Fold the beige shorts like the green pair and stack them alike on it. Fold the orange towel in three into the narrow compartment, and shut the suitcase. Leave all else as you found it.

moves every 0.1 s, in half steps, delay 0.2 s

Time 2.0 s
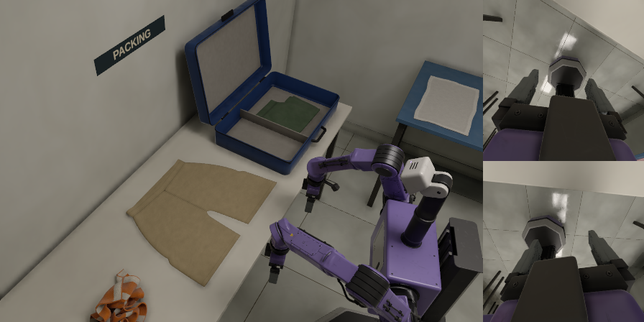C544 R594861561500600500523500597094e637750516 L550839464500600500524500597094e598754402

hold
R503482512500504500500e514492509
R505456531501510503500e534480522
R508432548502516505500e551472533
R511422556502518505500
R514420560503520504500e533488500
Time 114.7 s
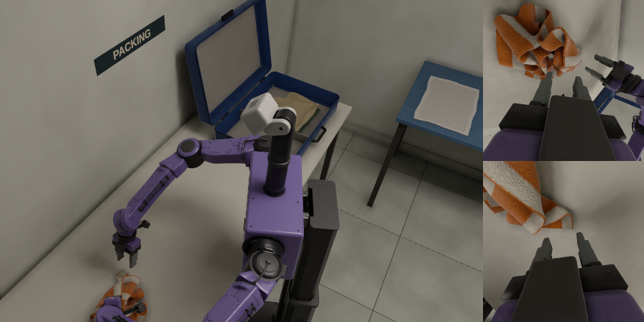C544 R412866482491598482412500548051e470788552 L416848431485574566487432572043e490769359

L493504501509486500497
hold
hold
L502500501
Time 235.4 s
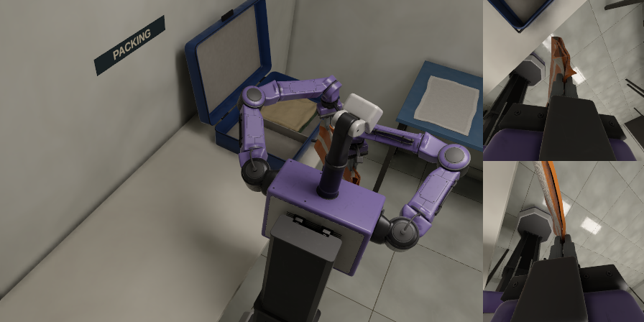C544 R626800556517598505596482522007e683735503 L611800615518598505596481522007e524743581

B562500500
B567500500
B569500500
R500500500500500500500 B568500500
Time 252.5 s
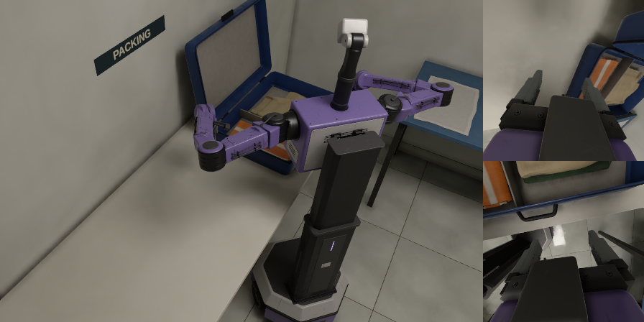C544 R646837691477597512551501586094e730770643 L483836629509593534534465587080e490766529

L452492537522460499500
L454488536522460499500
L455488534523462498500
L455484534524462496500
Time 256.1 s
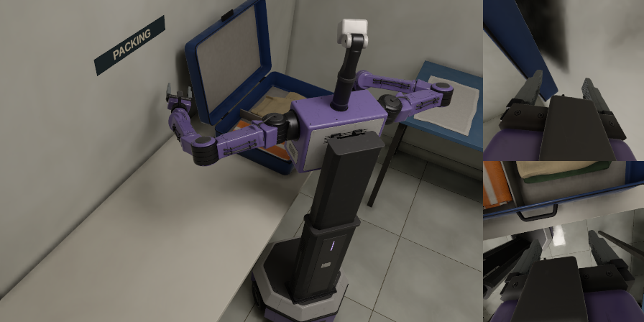C544 R646837692477597512551501586094e730771643 L446791666492487599403479489080e483770540

L502468505519528469500
L502470505516530470500
L502472505516532470500
L502474505514532471500
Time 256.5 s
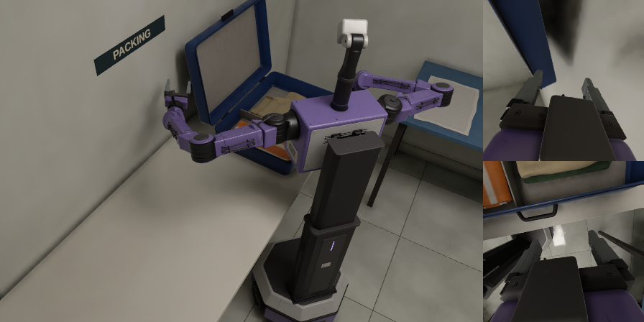C544 R646837691477597512551501586094e730771643 L446786667502477597400495501080e481770543

L502474505511532472500
L502476505508534473500
L503480504507536475500
L505484504505536476500
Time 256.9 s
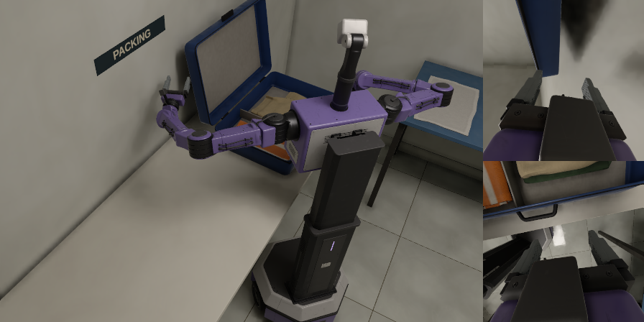C544 R646837692477597512551501586094e730771643 L447781668517467593404514523080e478771551

L502486505502536477500
L502490505500532480500
L501494503
hold
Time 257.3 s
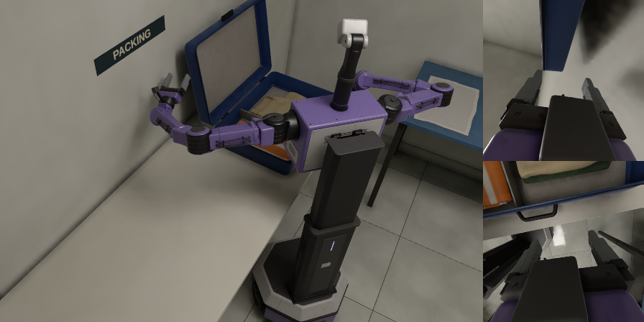C544 R646837692477597512551501586094e730771643 L447778669532461587414526543080e476772558

L501498498501502498500
hold
hold
hold
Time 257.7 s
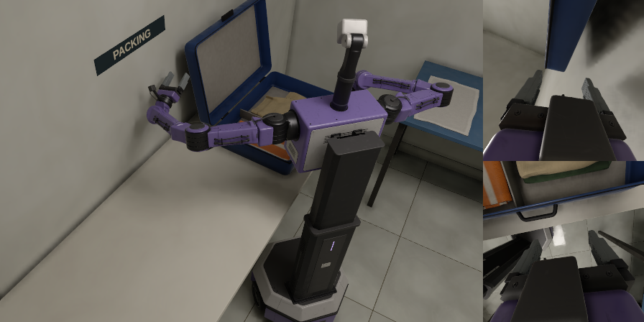C544 R646837692477597512551501586094e730771643 L447777669536460584418529549080e476772560

hold
hold
L500500500
L497500501
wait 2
L500500500
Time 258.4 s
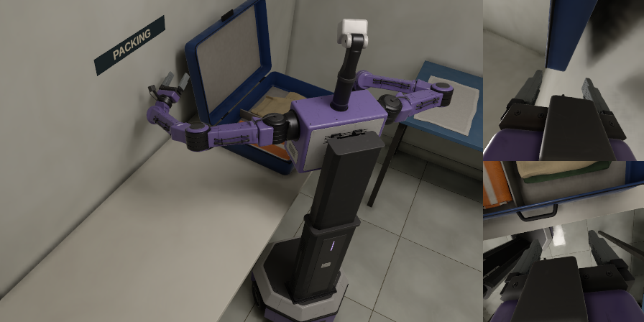C544 R646837691477597512551501586094e730771643 L447777669536460584418529549080e476772560

hold
L504500502500500500507
L519496516503500504500
L539492536504498506507
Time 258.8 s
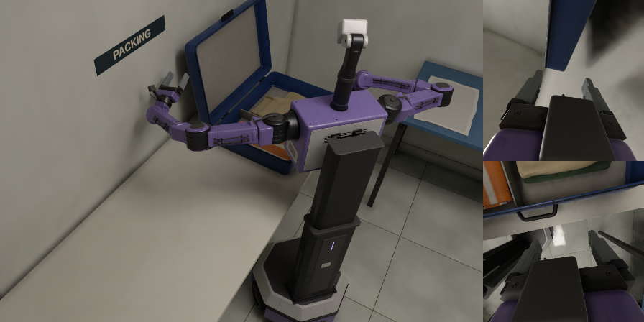C544 R646837692477597512551501586094e730771643 L447777669536460584418529549083e476772560

L558488551506498511500
L562488556506498511500
L548490540505500509500
hold
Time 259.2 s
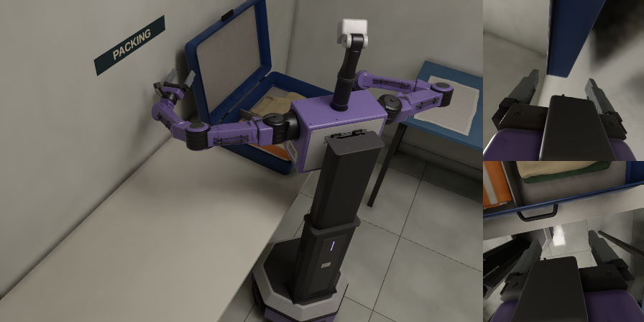C544 R646837692477597512551501586094e730771643 L455776676537459583416524549094e475772562

hold
hold
hold
L508500517
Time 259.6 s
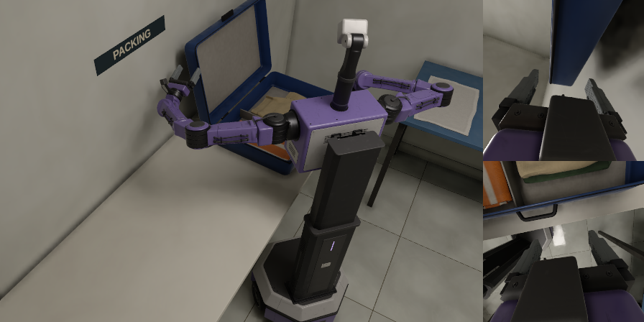C544 R646837692477597512551501586094e730771643 L458775679538459583416522549094e475772563

L516500532
L524500544
L524502544
L524500544499500502500
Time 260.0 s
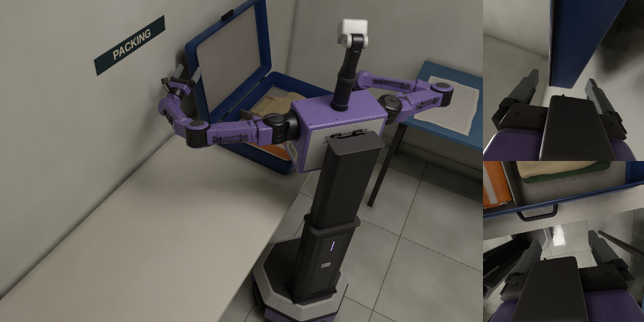C544 R646837691477597512551501586094e730771643 L459775682538459583416522549094e475773564

L523500540
L518498528
L508500515500500500500
hold
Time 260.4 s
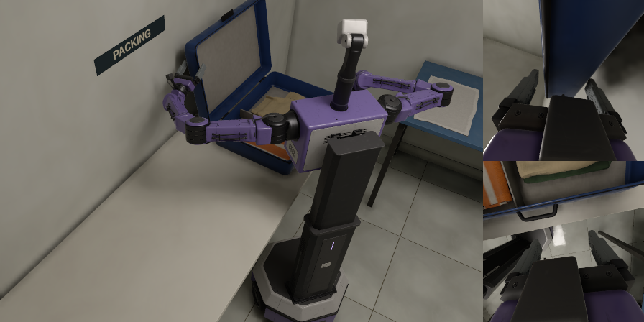C544 R646837692477597512551501586094e730771643 L464775690538459583416521549094e475773570

L498500499500500500490
hold
hold
hold
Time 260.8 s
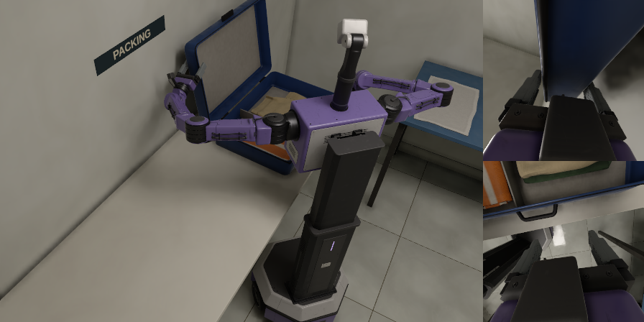C544 R646837692477597512551501586094e730771643 L464775690538459583416521549084e475773571

L500500500500500500490
hold
L503500499500500500497
hold
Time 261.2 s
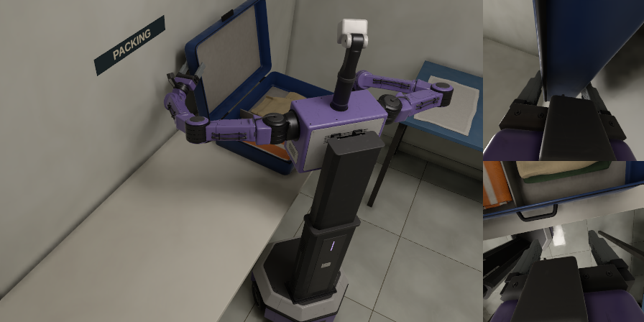C544 R646837692477597512551501586094e730771643 L464775690538459583416521549075e475773571

hold
L503498499500500500509
R503500499 L504498497
L510496493502500501500
L518492491505502504500
L526490486506502507500
L533488480507502510500
L541486477508500511500
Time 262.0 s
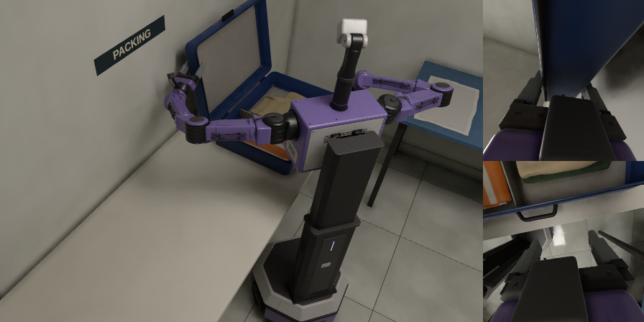C544 R646837692477597512551501586094e730771643 L464775690538459583415520549075e475773570

L545486475507500512500
L551486471508502515500
L557488467509502518500
L563488465511502518500
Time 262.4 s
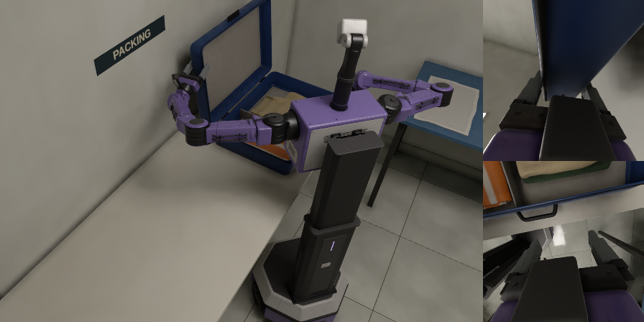C544 R646837692477597512551501586094e730771643 L471773686541458581414511550075e475772565

L563490463512502521500
L563492465512502521500
L560494466511502518500
L542496476507502512500
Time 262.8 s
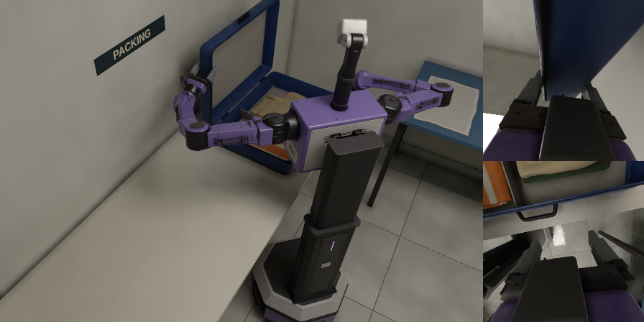C544 R646837692477597512551501586094e730771643 L481771680547458578414498551075e476772558

hold
hold
hold
hold
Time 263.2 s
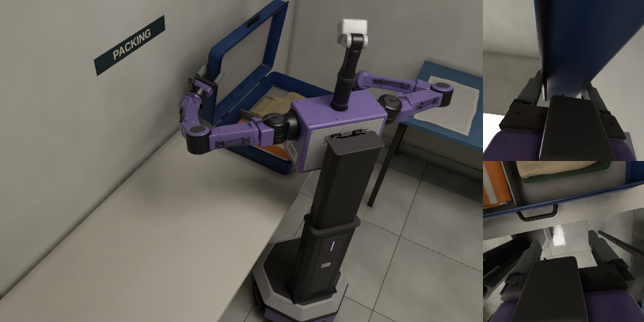C544 R646837692477597512551501586094e730771643 L488771676550458576414490551075e477772555

L520498490506500507500
L541500477508500515500
L563504465512500521500
L572506459513500524500
L575510458515500525500
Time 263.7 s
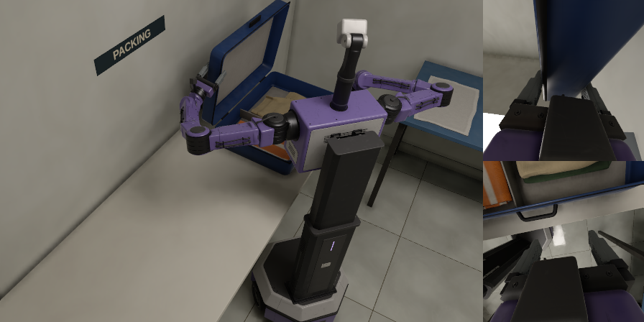C544 R646837692477597512551501586094e730771643 L491771674552458575415484550075e478772553

L575514458515502525500
L575518458514502526500
L574522460512502526500e508494473
L574526460512502526500e511492476
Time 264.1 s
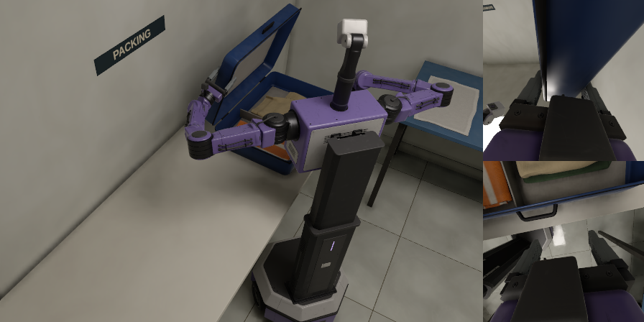C544 R646837691477597512551501586094e730771643 L503773667557460571418467547075e480772547

L571528461515502525500e509494480
L571532461515502525500e507494481
L569536462515502525500
L568540463513502524500
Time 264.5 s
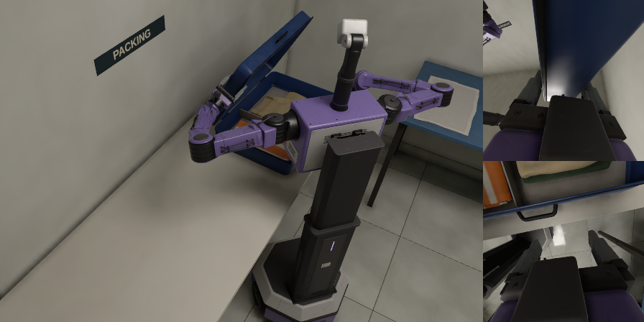C544 R646837691477597512551501586094e730771643 L514777660563463568424453545075e481771543

L565542464513500524500
L565546464513500524500
L563550465512500526500
L559552468512502526500
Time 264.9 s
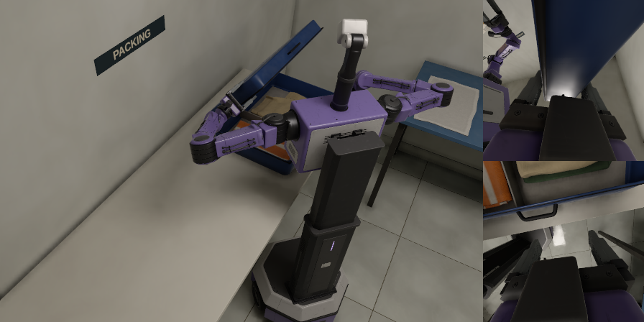C544 R646837691477597512551501586094e730771643 L527785653569467565433437539075e483770540

L556554469512502526500
L554558470515502525500
L554560470515502525500
L550564473513500524500
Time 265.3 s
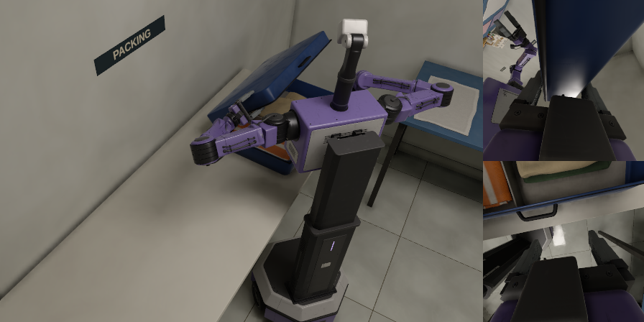C544 R646837691477597512551501586094e730771643 L536793648573472562442426534075e483770540

L548566474512500526500
L545568475512500526500
L542570476512502526500
L540572477513502524500
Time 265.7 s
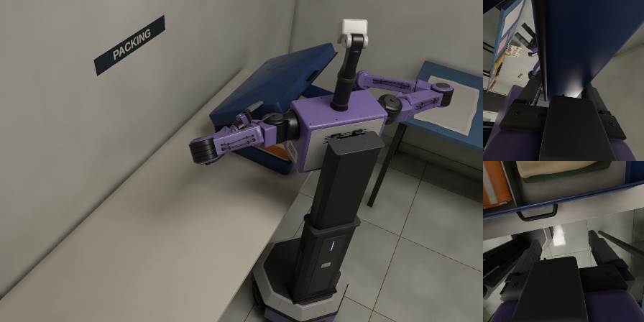C544 R646837691477597512551501586094e730771643 L545804642576477560454415527075e482771542

L536574479513502524500
L533574480515502525500
L530574483512500526500
L525568485511500523500
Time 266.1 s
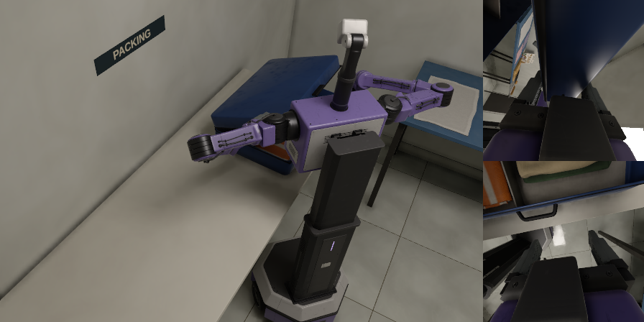C544 R646837691477597512551501586094e730771643 L552816638580483558467408519075e480773547

L520558490509500519500
L515546492507502514500
L510536493506502511500
L507522494503500508500
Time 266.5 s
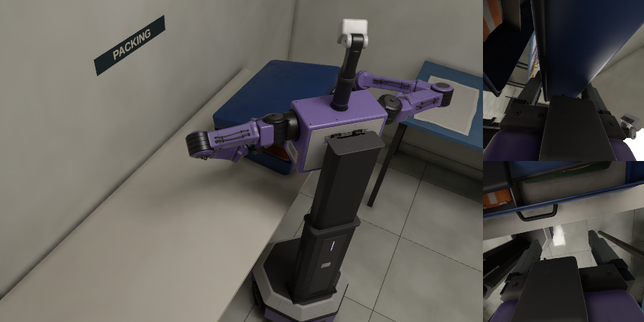C544 R646837691477597512551501586094e730771643 L557828636581490557480403511075e477776554

L504510497
hold
hold
L503512495502500505500
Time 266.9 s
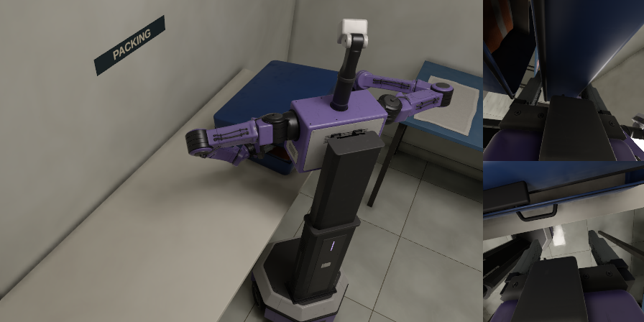C544 R646837692477597512551501586094e730771643 L558833635582493557485401509075e477777558

L504526491503502508500
L503538488506502511500
L502538486506500511500
L499536484506500511500
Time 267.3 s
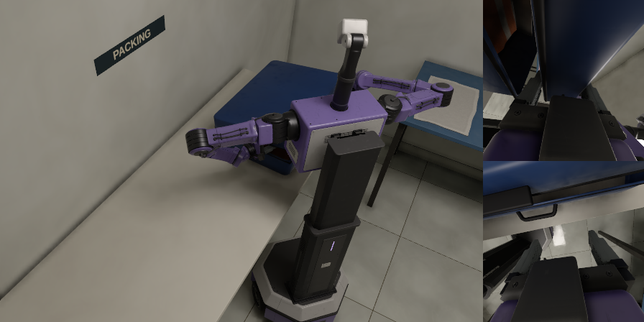C544 R646837692477597512551501586094e730771643 L559836634582494557488401507075e476777559

L497532483505500509500
L496526485505500509500
L496522485
L494514484502498505500
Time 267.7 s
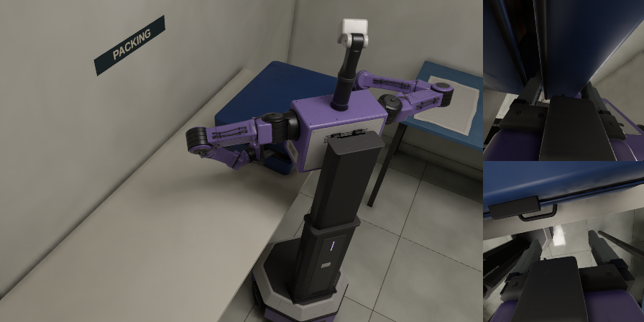C544 R646837692477597512551501586094e730771643 L559843633583497556494400503075e476779563

L491506482
L489502482
L489500482500502500500
L490502480
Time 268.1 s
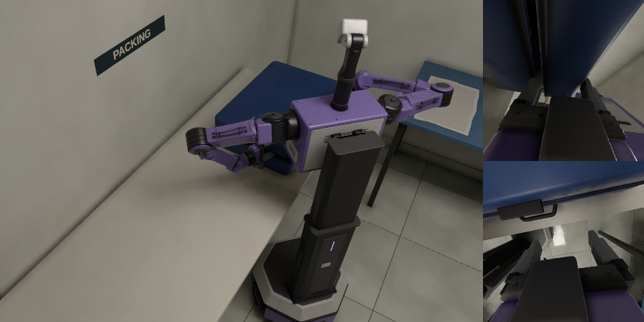C544 R646837692477597512551501586094e730771643 L558844630582499557497400502074e476780563

L489502477
L488500479
L488500479
L492500485
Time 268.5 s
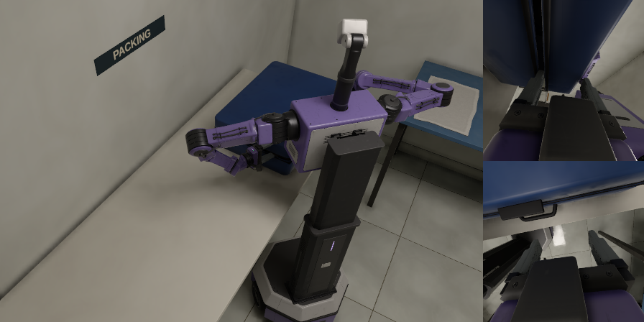C544 R646837691477597512551501586094e730771643 L556845627583499556497400502074e477778559

hold
hold
hold
R513494501 L473496477500500500512 B500500500
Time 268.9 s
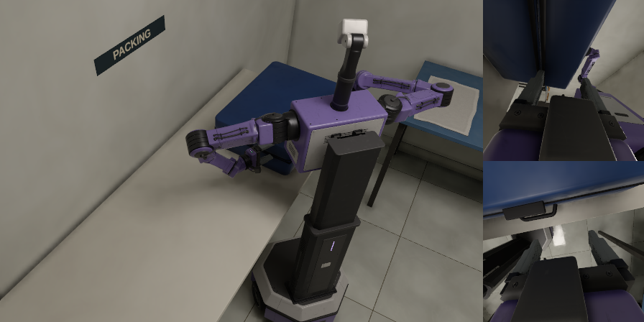C544 R646837691477597512551501586094e730771643 L555845625583499556497400502074e477778557

R528488502 L447494453500500500514
R540482503 L427488439
R544482501 L426484441
R543482502 L427480448
R542484504 L427480453500500500504
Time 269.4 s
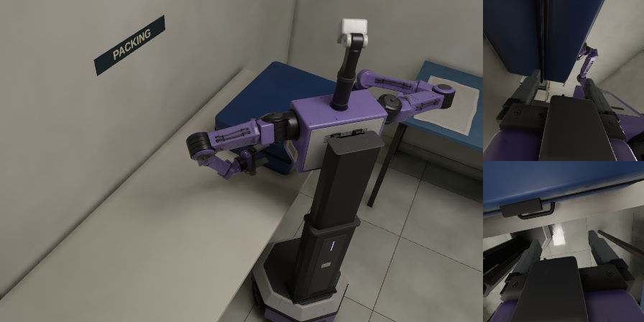C544 R650835692477597512551501586094e732771639 L548844619583499556497400503088e479774548

R541482506 L428480455
R541482506 L426480454
R540482503 L427480453e519474474
R539484503 L431480454e517478477
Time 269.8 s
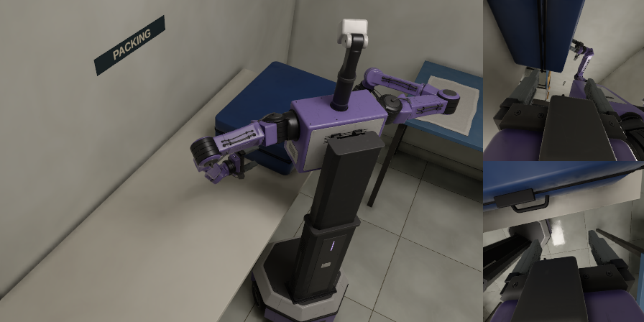C544 R658832692477597512551501586094e735773631 L533840610582499557497400503092e486768535

R528488502 L453486469
hold
hold
hold
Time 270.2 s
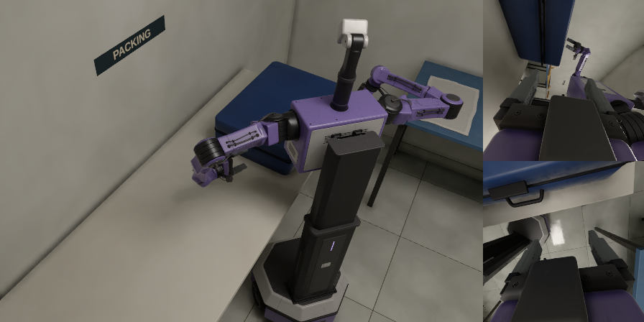C544 R663829693477597513551501586094e735774627 L523837603582499557497400503092e488765532

hold
hold
hold
hold
